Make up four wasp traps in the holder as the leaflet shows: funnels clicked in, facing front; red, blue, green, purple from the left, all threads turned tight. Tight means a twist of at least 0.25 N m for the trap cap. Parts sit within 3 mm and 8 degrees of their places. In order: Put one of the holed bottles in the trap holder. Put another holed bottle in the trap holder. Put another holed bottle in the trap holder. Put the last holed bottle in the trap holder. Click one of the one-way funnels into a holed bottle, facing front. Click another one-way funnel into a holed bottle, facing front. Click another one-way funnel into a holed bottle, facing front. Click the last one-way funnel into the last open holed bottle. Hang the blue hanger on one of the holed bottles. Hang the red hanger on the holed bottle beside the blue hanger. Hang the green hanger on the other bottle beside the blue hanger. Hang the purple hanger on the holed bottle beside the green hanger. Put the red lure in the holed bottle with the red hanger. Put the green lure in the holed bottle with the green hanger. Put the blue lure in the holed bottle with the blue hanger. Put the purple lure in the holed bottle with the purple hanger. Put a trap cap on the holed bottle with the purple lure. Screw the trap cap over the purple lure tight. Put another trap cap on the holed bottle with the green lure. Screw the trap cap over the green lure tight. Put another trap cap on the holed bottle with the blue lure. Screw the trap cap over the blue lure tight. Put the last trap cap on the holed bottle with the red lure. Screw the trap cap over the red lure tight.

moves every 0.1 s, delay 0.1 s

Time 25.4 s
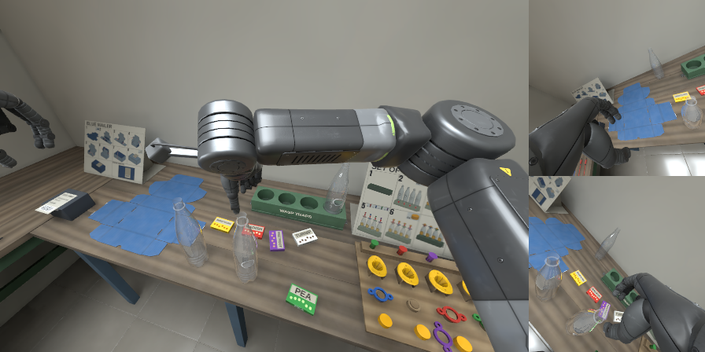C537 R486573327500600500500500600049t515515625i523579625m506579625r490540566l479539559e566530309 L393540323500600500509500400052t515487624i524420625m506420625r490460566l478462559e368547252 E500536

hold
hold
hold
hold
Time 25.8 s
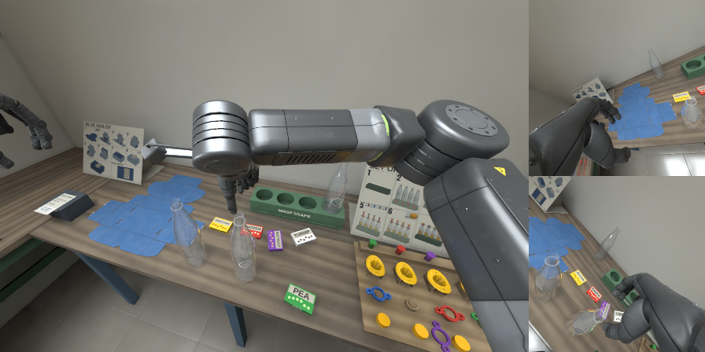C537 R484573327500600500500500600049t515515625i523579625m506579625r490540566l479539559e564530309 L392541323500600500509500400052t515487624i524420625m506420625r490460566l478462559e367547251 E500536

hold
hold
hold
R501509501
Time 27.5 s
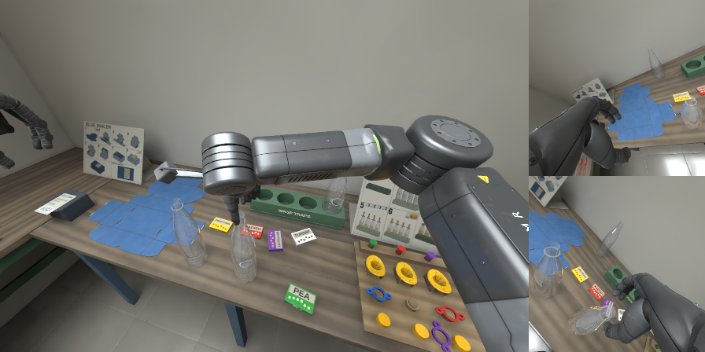C537 R485585327500600500501500600049t515515625i523579625m506579625r490540566l479539559e565535310 L392541323500600500509500400052t515487624i524420625m506420625r490460566l478462559e367547251 E500536

R501521499
R501520499
R501513499e498504501
hold
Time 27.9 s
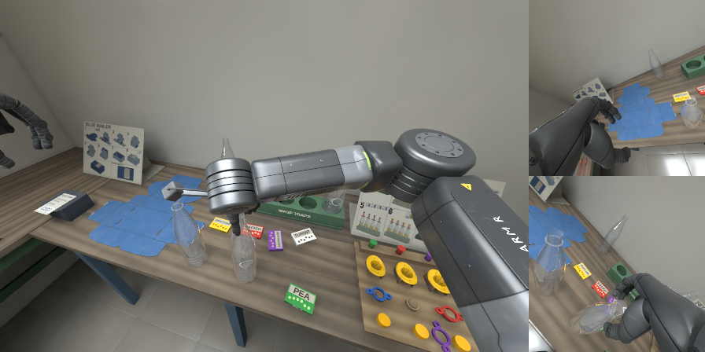C537 R485593327499600499501501600049t515515625i523579625m506579625r490540566l479539559e564541311 L392541323500600500509500400052t515487624i524420625m506420625r490460566l478462559e367547251 E500536

hold
Rt500503500i500497500m500497500
Rt500509500i500492500m500492500
Rt500512500i500488500m500488500
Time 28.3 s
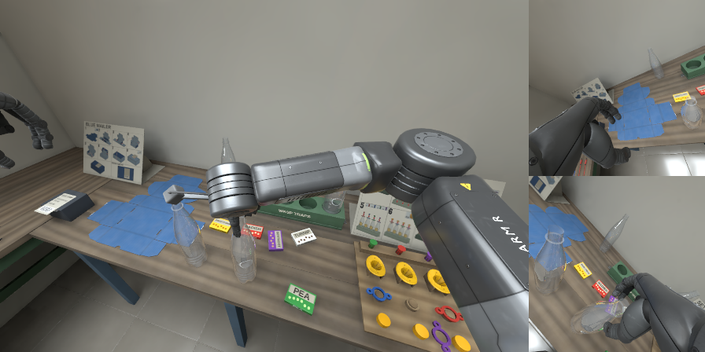C537 R485594327500600499501501600046t515516625i523577625m506578625r490540566l479539559e564541311 L392541323500600500509500400052t515487624i524420625m506420625r490460566l478462559e367547251 E500536

Rt500512500i500489500m500488500
Rt500503499i500498499m500498499r500500499
Rt500499500i500498500m500499500r500499500
Rt500503499i500498500m500497499
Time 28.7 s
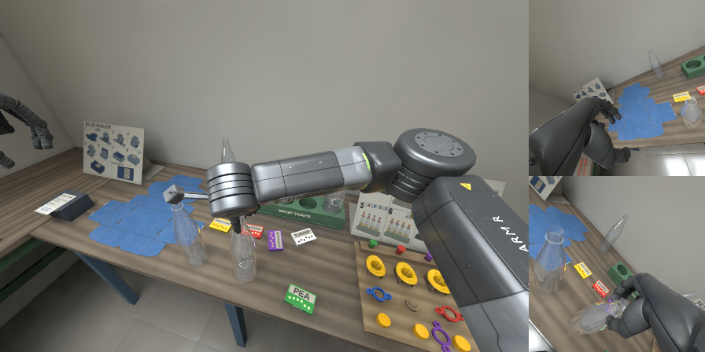C537 R485594327499600499501501600027t515526624i524567625m506568625r490540566l479539559e564541311 L392541323500600500509500400052t515487624i524420625m506420625r490460566l478462559e367547251 E500536

Rt500508499i500495500m500494499r500500498l500500499
Rt501513497i499494498m500493498r500500497l500500497
Rt501513497i499494498r500500497l501500497
Rt501513497m499493498r500500497
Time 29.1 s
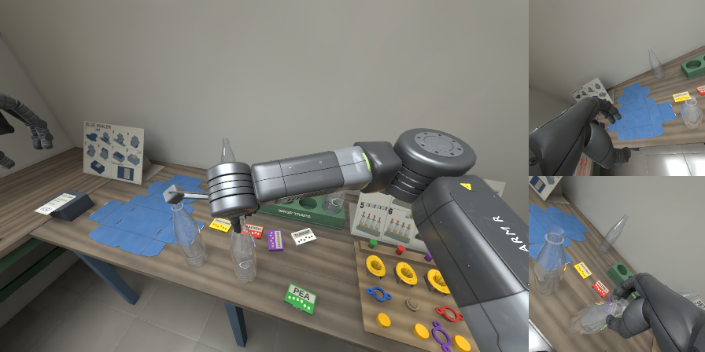C537 R485594327499600499501501600023t515527624i523564625m507566625r490540564l479539557e564541311 L392541323500600500509500400052t515487624i524420625m506420625r490460566l478462559e367547251 E500536

Rr500500497l501501498
Rr500500497l500500498
Rr500500497l500500498
Rr500500497l500500498
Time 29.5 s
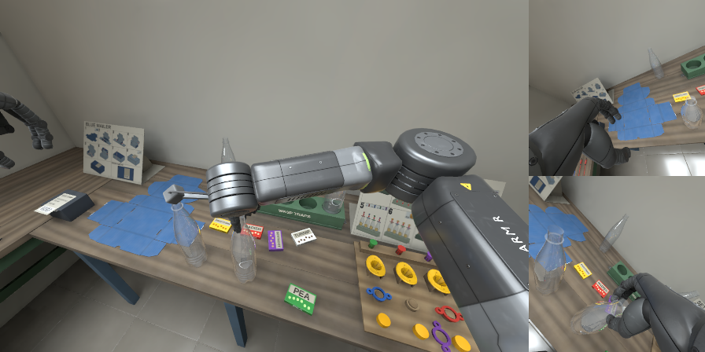C537 R485594327499600499501501600023t515528624i523564625m506566625r490540561l479539555e564541311 L392541323500600500509500400052t515487624i524420625m506420625r490460566l478462559e367547251 E500536

hold
Rt500512497r500501498l500501498
hold
R501500499
Rr500501499l500501499
hold
R501500500
Rr499501499
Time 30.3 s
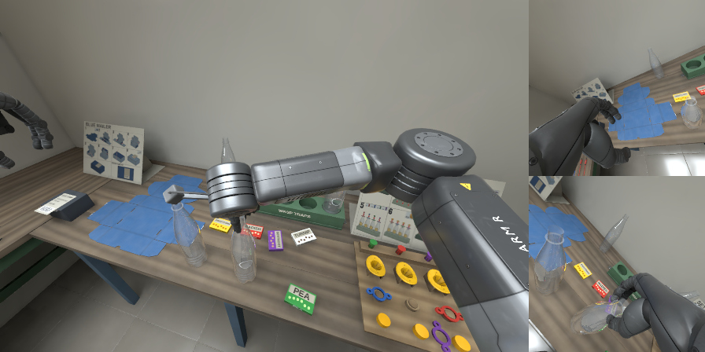C537 R485594327500600499501501600023t515528624i523564625m506566625r490541557l478541551e564541312 L392541323500600500509500400052t515487624i524420625m506420625r490460566l478462559e367547251 E500536

hold
R502493500
R503480501501500499500r500502499
R510467508502502499500
R519462517502506499500
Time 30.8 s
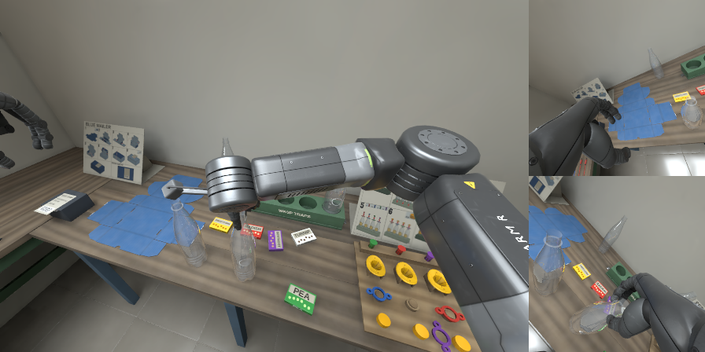C537 R485590328500600500501500600022t515528624i523564625m506566625r490543556l478541551e565540311 L392541323500600500509500400052t515487624i524420625m506420625r490460566l478462559e367547251 E500536

R528463526502509500500
R532465531502510500500
R534467533503511499500
R535469534503511499500e516485492
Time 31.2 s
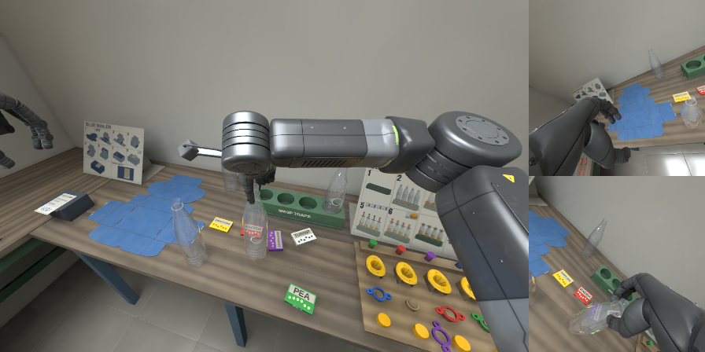C537 R495576338501600502512497599022t515528624i523564625m506566625r490543556l478541551e571534309 L392541323500600500509500400052t515487624i524420625m506420625r490460566l478462559e367547251 E500536

R537473535503512499500e516487492
R538479537503512499500e515491493
R539487538503512499500
R541493540503511499500
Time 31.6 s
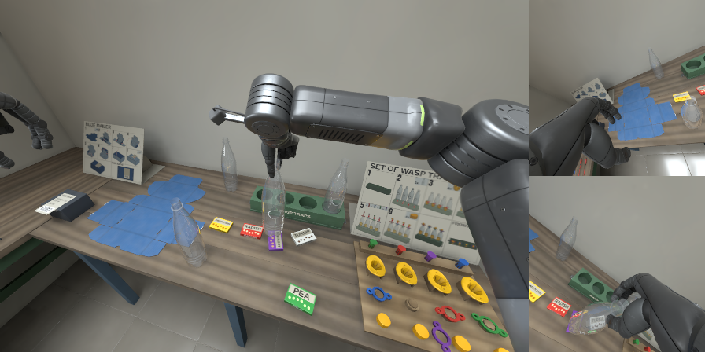C537 R509567352503600506527494596022t515528624i523564625m506566625r490543556l478541551e577529306 L392541323500600500509500400052t515487624i524420625m506420625r490460566l478462559e367547251 E500536

R541499540503511499500
R541503540503511499500
R540506539503511499500
R540509539503511499500m501492497e505508501
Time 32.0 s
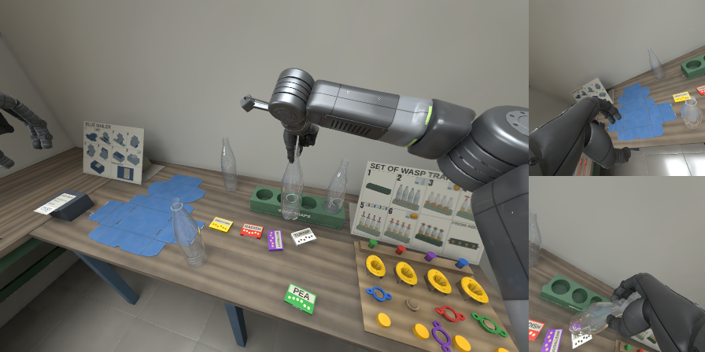C537 R524567367505600508541491591022t515528624i523564625m506566625r490543556l478541551e582531305 L392540323500600500509500400052t515487624i524420625m506420625r490460566l478462559e367547251 E500536

R540511539503512499500e501507502
R540512539503512499500e498507503
R534511533503510499500
R525508523502507500500
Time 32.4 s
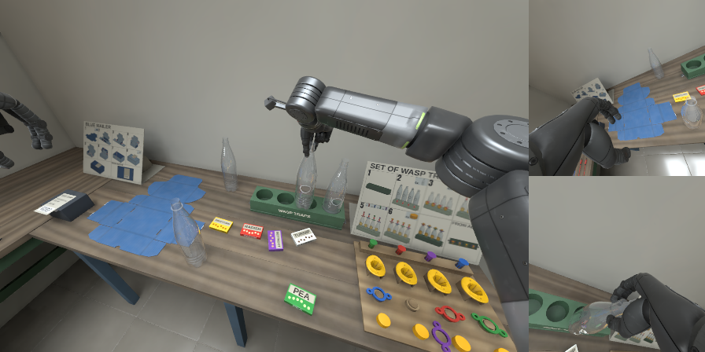C537 R539572383508599510554487583023t515528624i523564625m507566625r490543556l478541551e583534306 L392541323500600500509500400052t515487624i524420625m506420625r490460566l478462559e367547251 E500536

R514504513
R507501504501502500500
hold
hold
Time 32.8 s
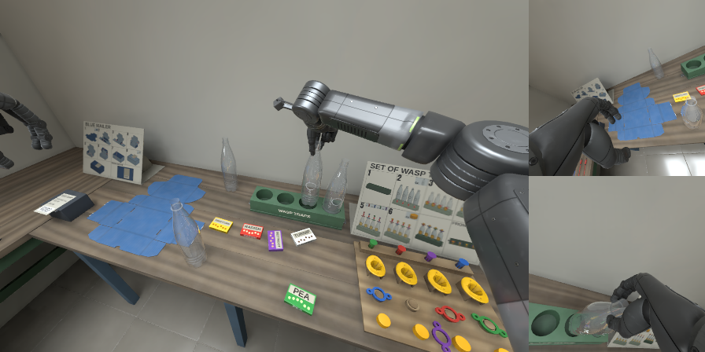C537 R544574388508599511558486580023t515528624i523564625m507566625r490543556l478541551e582536306 L392541323500600500509500400052t515487624i524420625m506420625r490460566l478462559e367547251 E500536

hold
hold
hold
R500501500500499500500
R500502500500498499500
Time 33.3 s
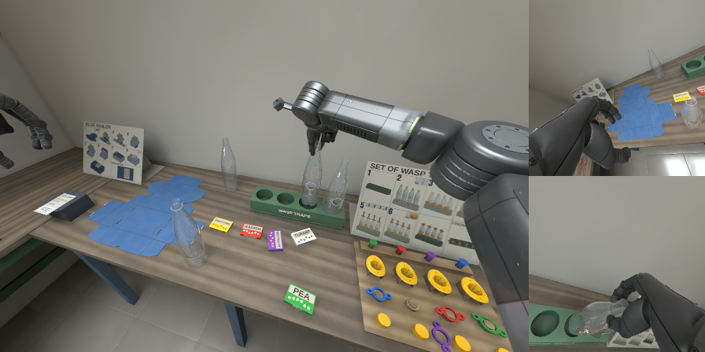C537 R544574388508599511558486580023t515528624i523564625m507566625r490543556l478541551e582536307 L392541323500600500509500400052t515487624i524420625m506420625r490460566l478462559e367547251 E500536

R499504499500497499500
R499505499
R500505499500499499500
R501505499
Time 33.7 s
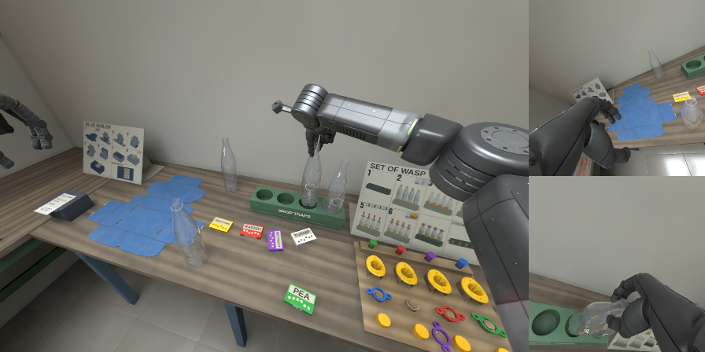C537 R543575388509599511556485582023t515528624i523564625m507566625r490543556l478541551e582537307 L392541323500600500509500400052t515487624i524420625m506420625r490460566l478462559e367547251 E500536

R501505498
R501505498
R500504497
R499502496
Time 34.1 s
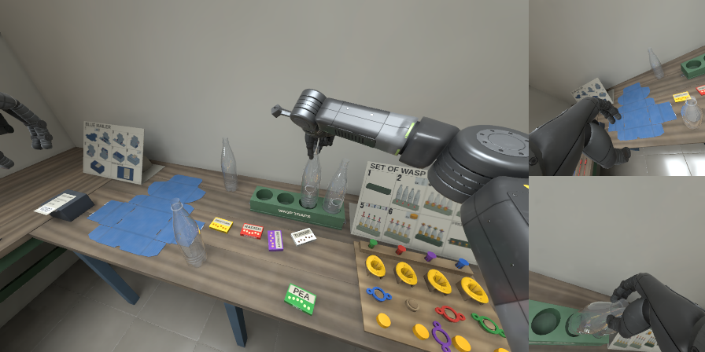C537 R543578388510599511556485582023t515528624i523564625m507566625r490543556l478541551e582538307 L392541323500600500509500400052t515487624i524420625m506420625r490460566l478462559e367547251 E500536

R500502497
R501503499500500501500
R503504500t501513497i500496500m499492497
R503503501
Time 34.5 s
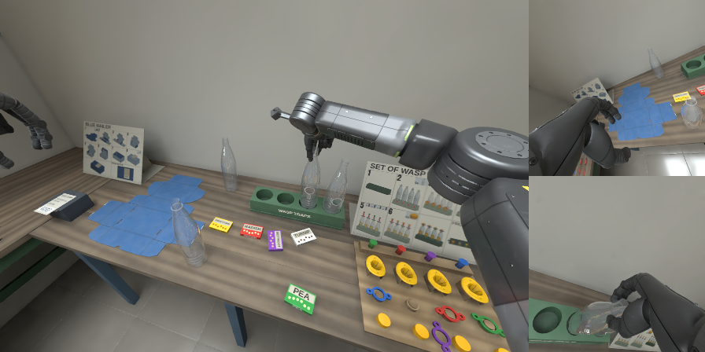C537 R543579387510599511556485582023t515528624i523564625m507566625r490543556l478541551e583539307 L392541323500600500509500400052t515487624i524420625m506420625r490460566l478462559e367547251 E500536

hold
R501500500
Rt501511497
Rt501509497i499497498m500493497
Rt501508498i499497499
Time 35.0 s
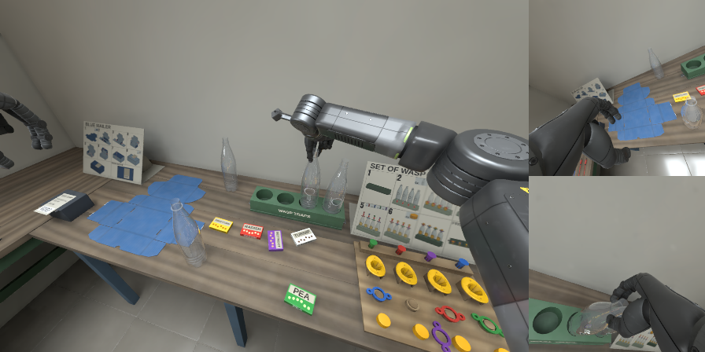C537 R543580388509599511556486582022t515528624i524564626m506566625r490543556l478541551e583540307 L392541323500600500509500400052t515487624i524420625m506420625r490460566l478462559e367547251 E500536

R504502502498500501500t500507498i499498499m500494497
R508506507496500503500t500510498i499497500m500494498
R512511512494500504500t500511497m500493497
R513513514494500505500i500497499
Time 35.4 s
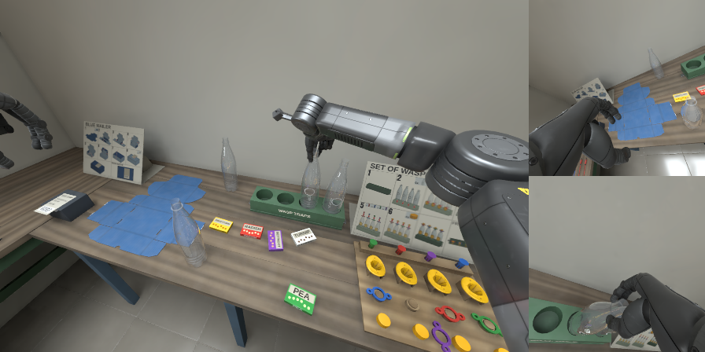C537 R544581389508599509556488582023t516527624i523564625m506566625r490543556l478541551e582540308 L392541323500600500509500400052t515487624i524420625m506420625r490460566l478462559e367547251 E500536

R512514513494500504500
R509515510496500504500
R506515506497500502500
R504513502499500501500
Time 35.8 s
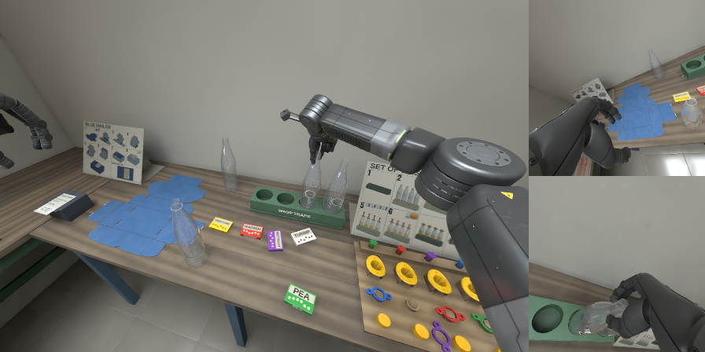C537 R548587394502600501556498583023t516528624i524564625m507566625r490543556l478541551e580544309 L392541323500600500509500400052t515487624i524420625m506420625r490460566l478462559e367547251 E500536

R502508499
hold
R501500498
hold
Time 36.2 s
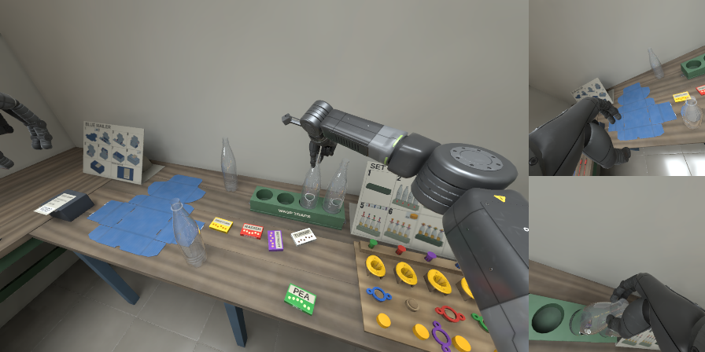C537 R548591395501600500556499583023t516528624i524564625m507566625r490543556l478541551e580546309 L392541323500600500509500400052t515487624i524420625m506420625r490460566l478462559e367547251 E500536

hold
hold
Rt500505499i500498500m500496499 L499509519500502500500t500499500m500501500
R501498499t500501500i500501500m500500501 L495520539500504500500
R501489500t500499500m500501500 L493528554500506500500
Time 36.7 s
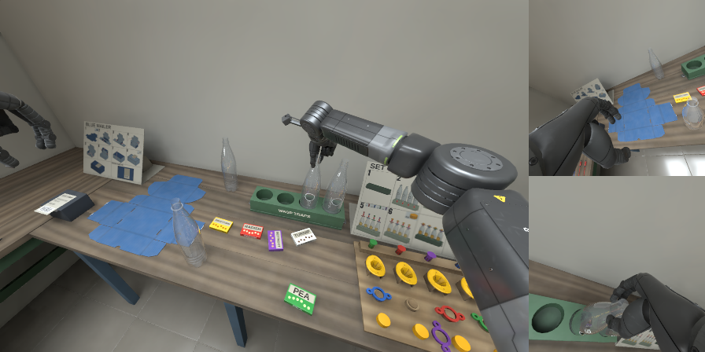C537 R548591395502600500556499583023t516527624i524564625m507566625r490543556l478541551e580546310 L391543327500600500507500400051t515487624i524420625m506420625r490460566l478462559e367547252 E500536

R501478500t500498500i500502500m500502500e497487499 L492528556500506500500
R503468498t500498500i500502500m500502499e499482497 L493528555500505500500
R506466492500499500500t500497500i500503500m500503500e505482495 L492527553501505501500
R517468480500496500500t500492500i500509500m500508500r500498504l500500502e525484488 L493527553501505501500
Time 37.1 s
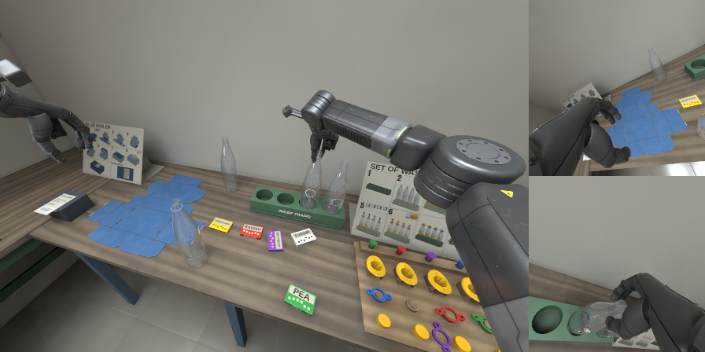C537 R549583394502600500556499583028t516525624i524567625m507569625r490543556l478541551e580543308 L388554348500600499500499400051t515486624i524420625m506420625r490460566l478462559e370549261 E500536

R527471468500494501500t500489500i500513500m500511500l500499503 L493527553501505500500
R537474460500492501500r500498507l501498506 L494527554501505500500
R538476458500492501500r500500504 L494527554501506500500
R538477458499491500500r500500504l500500503 L493527553501506501500
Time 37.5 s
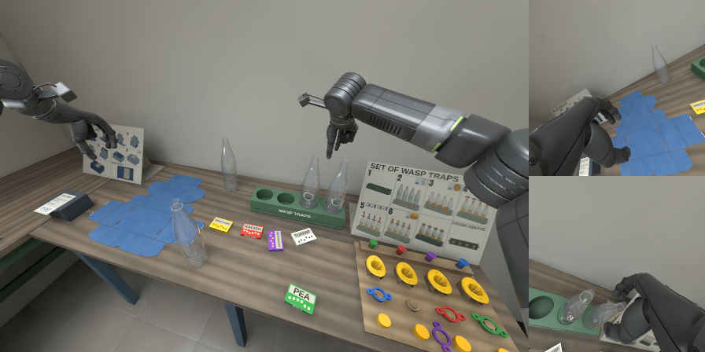C537 R558572383501600500549499587050t515514624i524579625m507579625r490541561l478540556e594537302 L385564369501600499493499400051t515486624i524420625m506421625r490460566l478462559e377550274 E500536

R536478458499492500500l500500502 L492526550501505501500
R536477457499491500500r500500502 L494518534
R537477457499491501500e539497461 L498507515
R538476455500491501500r500499501l501500501
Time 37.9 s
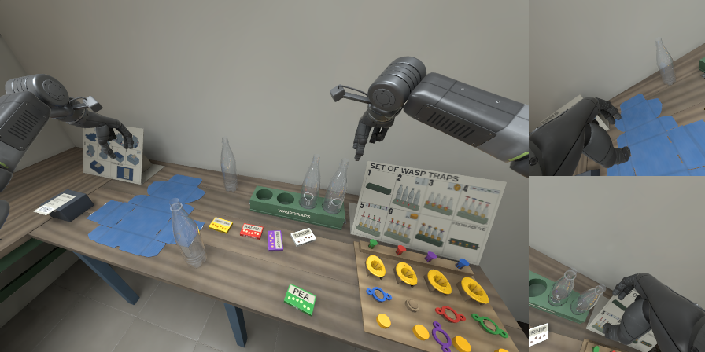C537 R572564367501600500539499592052t515513624i524580625m507580625r490541564l478539558e611536289 L382573385500600499487499401051t515486624i524420625m506421625r490460566l478462559e389550289 E500536

R538476455500492501500r500499501
R537477456500492500500 L500498498501500500500
R538477458499491500500r500500501
R537478458499491500500
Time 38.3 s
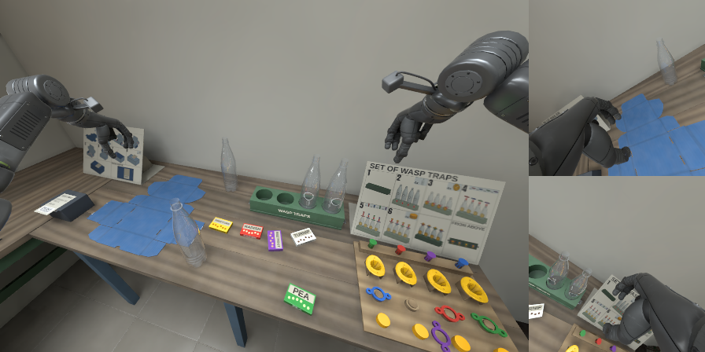C537 R586556352500600501529499596052t515513624i524580625m507580625r490540566l479539559e625537273 L381573386500600500487500401051t515486624i524420625m506421625r490460566l478462559e389550290 E500536

R537477458499491500500
R537477457499492500500
R537476456499492500500
R537476456500492501500
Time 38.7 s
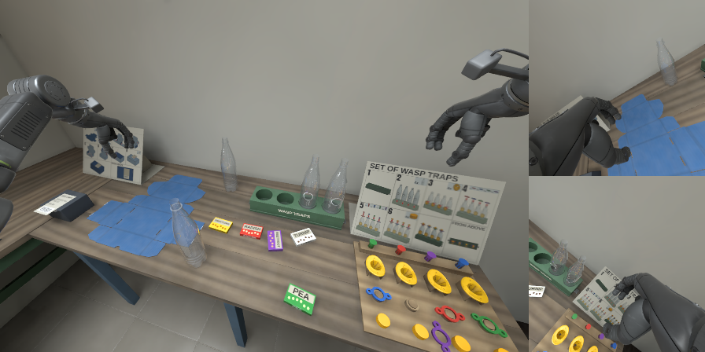C537 R600548336500600500518500598052t515513624i524580625m507580625r490540566l479539559e633541258 L381573386500600500487500401051t515486624i524420625m506421625r490460566l478462559e389550290 E500536

R535478459500492501500
R524485472500494500500
R511492486
hold
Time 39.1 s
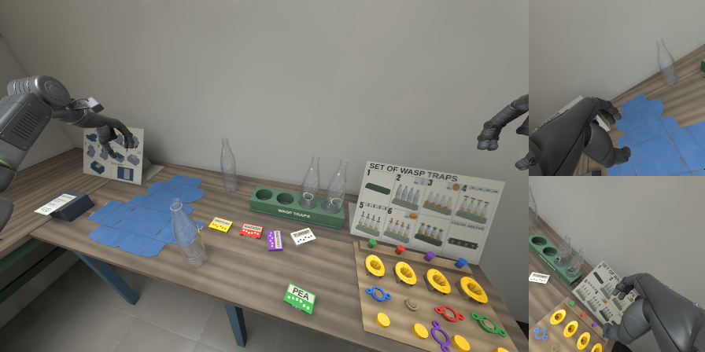C537 R611541323500600501508499600052t515513624i524580625m507580625r490540566l479539559e636545248 L381573386500600500487500401051t515486624i524420625m506421625r490460566l478462559e389550291 E500536

R499499500
hold
hold
hold
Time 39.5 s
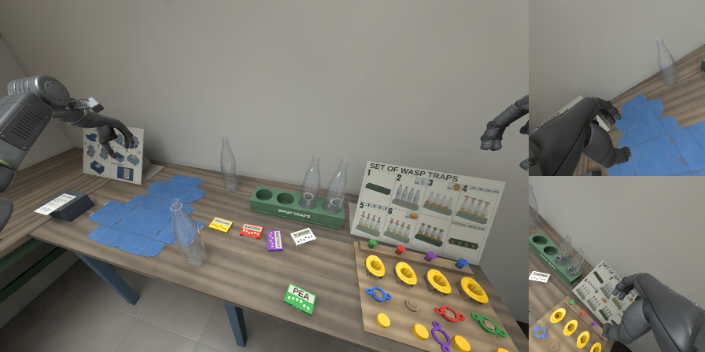C537 R611540323500600500508500600052t515513624i524580625m507580625r490540566l479539559e636545247 L381573386500600500487500401051t515486624i524420625m506421625r490460566l478462559e389550290 E500536

R499499498 L499499498
hold
hold
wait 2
B500501498
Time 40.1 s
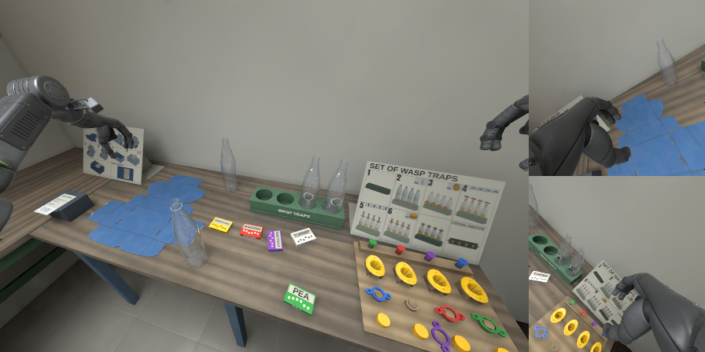C537 R611540322500600500508500600052t515513624i524580625m507580625r490540566l479539559e636545247 L381573386500600500487500401051t515486624i524420625m506421625r490460566l478462559e389550290 E500536

B500506489
B500513476
R497498499 B500520462
B500526451
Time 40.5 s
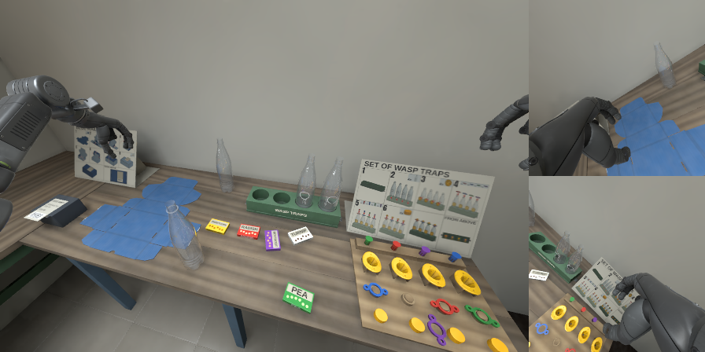C537 R611541322500600500508500600052t515513624i524580625m507580625r490540566l479539559e636545249 L381573386499600500487500401051t515486624i524420625m506421625r490460566l478462559e388550289 E500536

B501532441
B501537432
B502540427
B502541422
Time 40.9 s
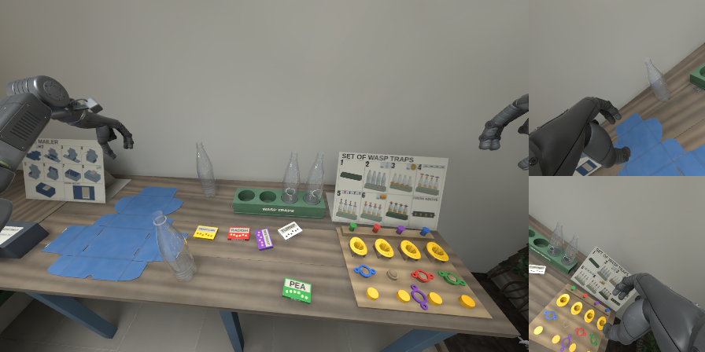C537 R611540323500600500508500600052t515513624i524580625m507580625r490540566l479539559e638544252 L381573386500600500487500401051t515486624i524420625m506421625r490460566l478462559e389550288 E500536

B502542420
B502541422
B502540426
B502536432
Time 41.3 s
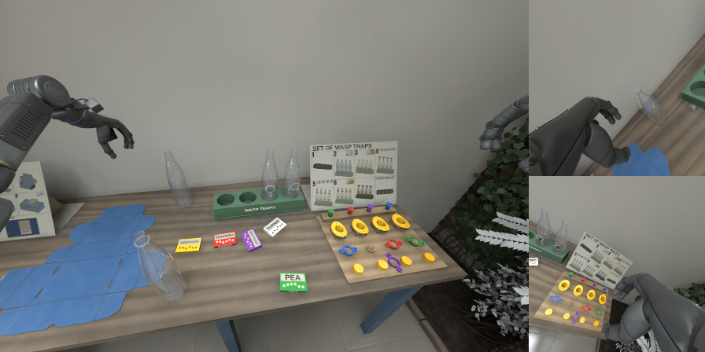C537 R611540323500600500508500600052t515513624i524580625m507580625r490540566l479539559e638545252 L381573386500600500487500401051t515486624i524420625m506421625r490460566l478462559e390550288 E500536

B501532441
B501527450
B500521461
B500513474
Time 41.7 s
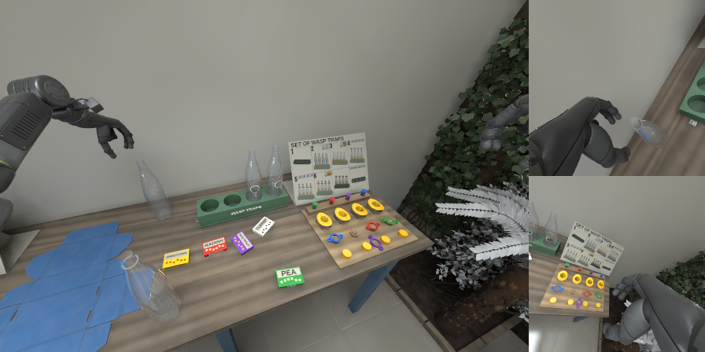C537 R611540323500600500508500600052t515513624i524580625m507580625r490540566l479539559e638545249 L381573386500600500487500401051t515486624i524420625m506421625r490460566l478462559e390550289 E500536

B500506488
hold
hold
hold
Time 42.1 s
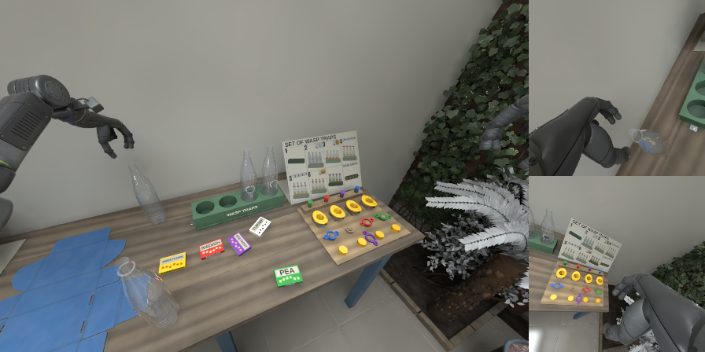C537 R611540323500600500508500600052t515513624i524580625m507580625r490540566l479539559e637545247 L381573386500600500487500401051t515486624i524420625m506421625r490460566l478462559e389550290 E500536

hold
hold
hold
hold
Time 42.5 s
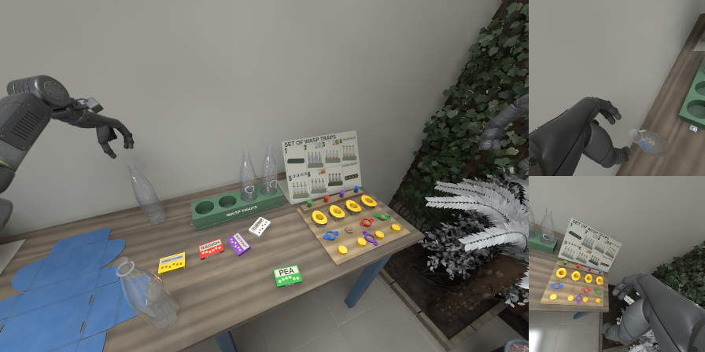C537 R611540323500600500508500600052t515513624i524580625m507580625r490540566l479539559e636545247 L381573386500600500487500401051t515486624i524420625m506421625r490460566l478462559e389550290 E500536

hold
L503508502500501500500
L506516505500502500500
L505515505
L502506503
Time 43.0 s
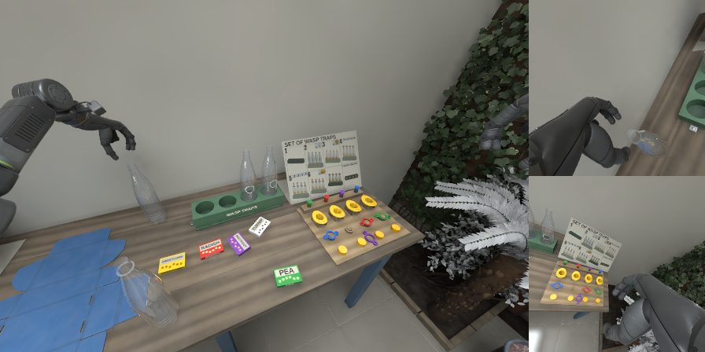C537 R611540323500600500508500600052t515513624i524580625m507580625r490540566l479539559e636544248 L382576387500600500486500401051t515486624i524420625m506421625r490460566l478462559e389551291 E500536

L500500500
hold
hold
hold
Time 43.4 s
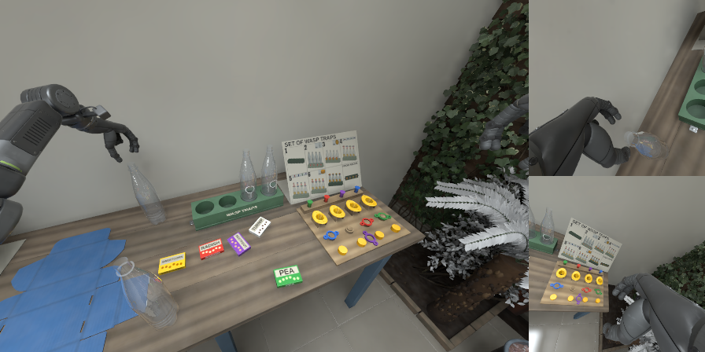C537 R611540323500600500508500600052t515513624i524580625m507580625r490540566l479539559e636544247 L383578388500600500486500401051t515486624i524420625m506421625r490460566l478462559e390552291 E500536

hold
L501513497
L501527495500501500500
L501532495
L500526497
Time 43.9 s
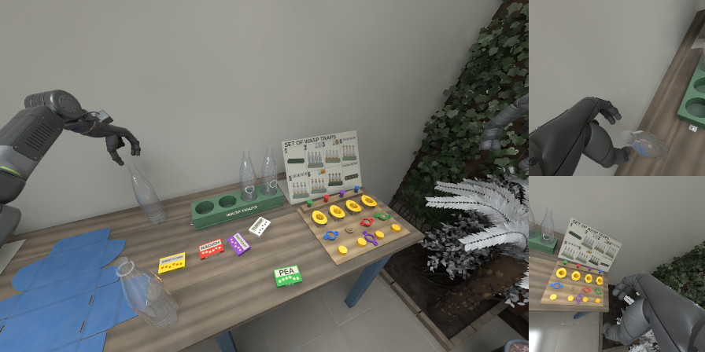C537 R611540323500600500508500600052t515513624i524580625m507580625r490540566l479539559e636545247 L383583387499600500485500401051t515486624i524420625m506421625r490460566l478462559e388555290 E500536

L500521499
L499520499
L500513499
hold
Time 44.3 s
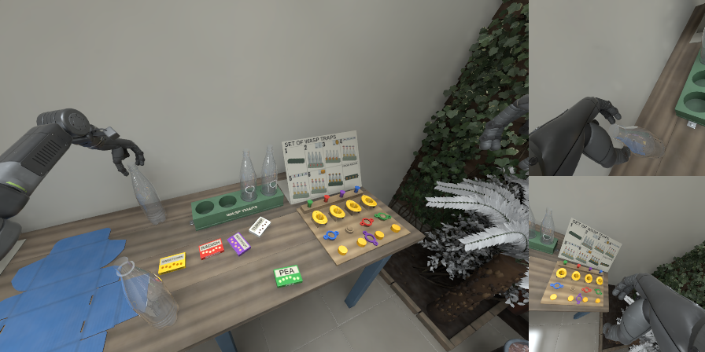C537 R611540323500600500508500600052t515513624i524580625m507580625r490540566l479539559e636545247 L383592387500600500485500401051t515486624i524420625m506421625r490460566l478462559e387560288 E500536

hold
Lt500497500i500503500m500503500
Lt500492500i500508500m500508500
Lt500488500i500512500m500512500
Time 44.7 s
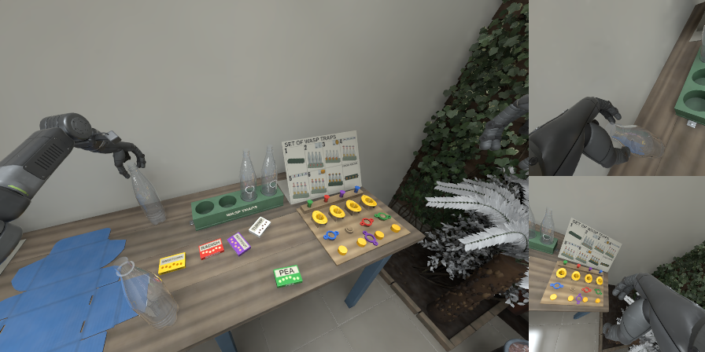C537 R611540323500600500508500600052t515513624i524580625m507580625r490540566l479539559e636545247 L383594387500600500485500401049t515486625i524421625m506421625r490460566l478462559e387561288 E500536

Lt500489500i500512500m500512500
Lt500499499i499500500m500501499
Lt500494499i499502500m500503499r500500499l501499499
Lt501489497i499504499m500505498r500500497l501499497
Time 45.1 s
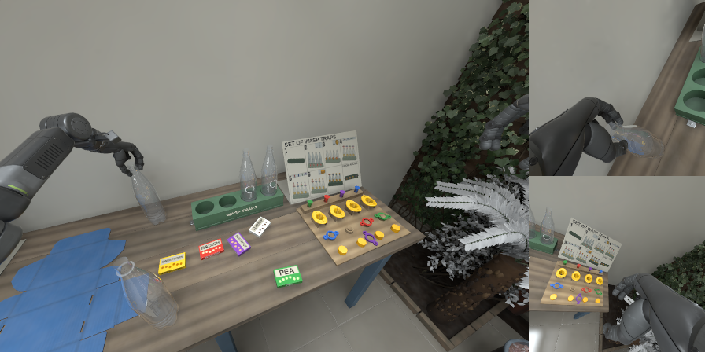C537 R611540323500600500508500600052t515513624i524580625m507580625r490540566l479539559e636545247 L383594387500600500485500401027t515475624i524433625m506433625r490460566l478462559e387561288 E500536

Lt501488498i499507499
Lm500506499r500500497l501500497
Lm500506498r500500497
Lt500490498i500505499m500507498l500500498
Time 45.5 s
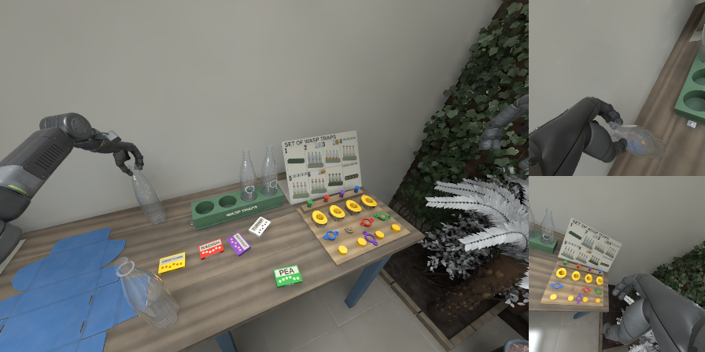C537 R611540323500600500508500600052t515513624i524580625m507580625r490540566l479539559e636545247 L383594387500600500485500401023t515472624i523434625m506434625r490460563l479461556e387561288 E500536

Lt500489497i500505499r500500497l500500498
Ll500500498
Lt501489497r500499497l500499498
hold
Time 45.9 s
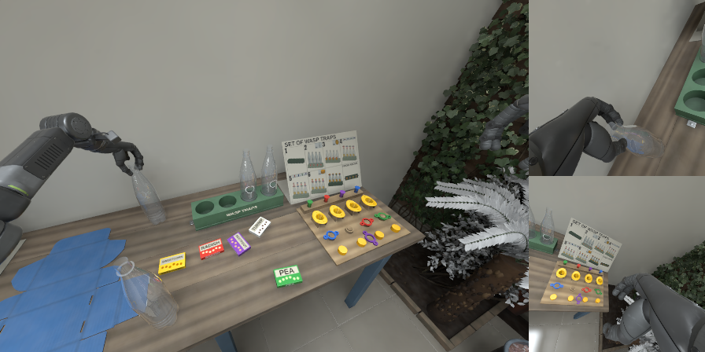C537 R611540323500600500508500600052t515513624i524580625m507580625r490540566l479539559e636545247 L383594387500600500485500401022t515471624i524434625m507434625r490460559l479461553e387561288 E500536

hold
Li499505499r499499499l500499499
L500499500
hold
Lr500499499l500499499
hold
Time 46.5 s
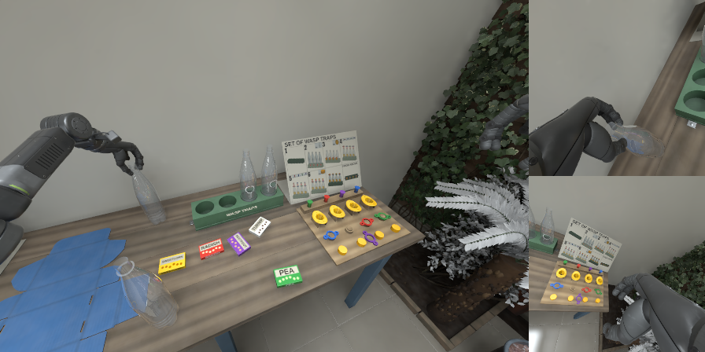C537 R611540323500600500508500600052t515513624i524580625m507580625r490540566l479539559e636545247 L383594387500600500485500401022t515471624i523434625m507434625r490458556l478458551e387561288 E500536

hold
L499500498500483500500
L499500498500467500500
L499500498501457500500e493497494
L499499498501456500500
